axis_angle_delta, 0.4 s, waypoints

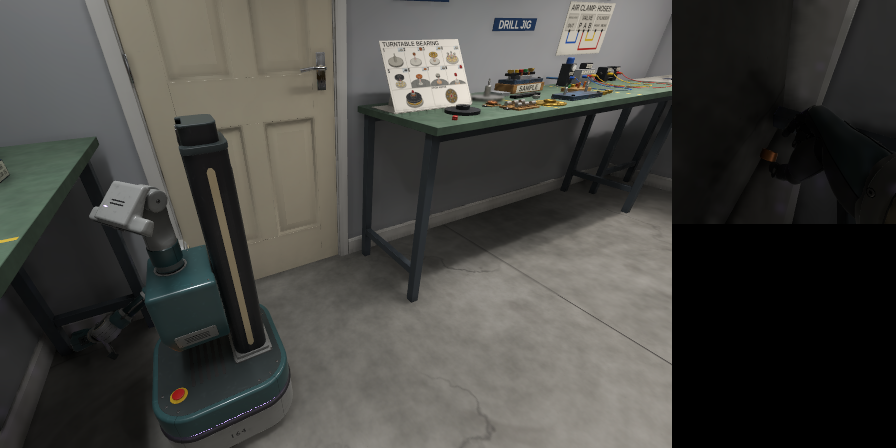R 498 -485 50, 10 -82 -56, 99 16 -5, 29, tips 15 16 124, 15 77 125, 6 43 74, -10 40 66, -21 39 59. Base. Camera -62 795 1100, -37 -78 -50, -90 44 -2

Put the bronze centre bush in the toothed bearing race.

position: 0.6 -2.3 -1.0; rotation: 0.25 -0.89 0.38 0.1; gripper: 2.3; thumb: 0.0 0.3 0.0; index: 0.0 -0.4 0.0; middle: 0.0 0.1 0.0; ring: 0.0 0.0 0.0; little: 0.1 0.0 0.0
base: 0.0 0.0 0.0
